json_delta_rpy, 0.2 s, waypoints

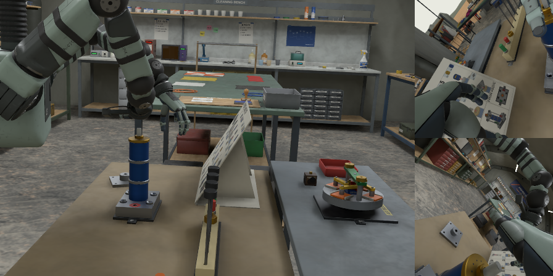R 354 34 210, 1 32 -95, 4 95 32, 25, tips 46 87 62, 22 120 81, 4 128 85, -14 121 82. L 483 169 201, 0 0 -100, -69 73 0, 62, tips 13 -2 105, 20 -76 106, 5 -77 106, -9 -34 55. Base. Camera 264 -1319 502, 21 95 -21, 98 -21 4

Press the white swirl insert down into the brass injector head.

{"right": {"position": {"x": -2.6, "y": 6.1, "z": -15.5}, "rotation": {"roll": 7.5, "pitch": -0.6, "yaw": 1.6}, "thumb": {"thumb_x": 0.1, "thumb_y": -0.1, "thumb_z": 0.0}, "index": {"index_x": -0.1, "index_y": 0.1, "index_z": -0.2}, "middle": {"middle_x": 0.1, "middle_y": 0.0, "middle_z": -0.1}, "ring": {"ring_x": 0.1, "ring_y": 0.1, "ring_z": -0.1}}, "left": {"position": {"x": -0.6, "y": -0.1, "z": 0.3}, "thumb": {"thumb_x": 0.1, "thumb_y": -0.8, "thumb_z": 0.0}, "index": {"index_x": 0.0, "index_y": -0.2, "index_z": 0.0}, "middle": {"middle_x": -0.1, "middle_y": 0.7, "middle_z": 0.0}, "ring": {"ring_x": 0.0, "ring_y": 0.0, "ring_z": 0.1}}}
